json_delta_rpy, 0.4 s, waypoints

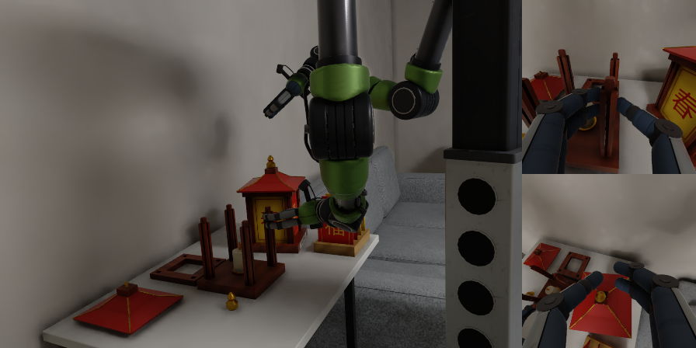R 600 -47 1216, 54 54 -64, 71 -71 0, 13, tips 0 -16 145, 12 14 146, -12 14 146. L 405 142 955, 87 46 -20, 46 -89 -6, 14, tips 0 15 145, 12 -16 146, -12 -15 146. Base. Camera -460 856 1299, 77 -61 -19, -64 -77 -8

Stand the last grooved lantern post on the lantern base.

{"right": {"position": {"x": -0.2, "y": 0.0, "z": 0.2}, "thumb": {"thumb_x": 0.0, "thumb_y": 0.1, "thumb_z": -0.3}, "index": {"index_x": 0.0, "index_y": 0.3, "index_z": 0.1}, "middle": {"middle_x": 0.0, "middle_y": 0.3, "middle_z": 0.1}}, "left": {"position": {"x": 0.1, "y": 0.3, "z": -3.6}, "grip": 0.00, "thumb": {"thumb_x": 0.0, "thumb_y": -21.0, "thumb_z": -10.0}, "index": {"index_x": 0.0, "index_y": 18.0, "index_z": -8.0}, "middle": {"middle_x": 0.0, "middle_y": 20.0, "middle_z": -9.0}}, "base": {"forward": 0.1, "left": 0.0, "turn_left": 0.0}}
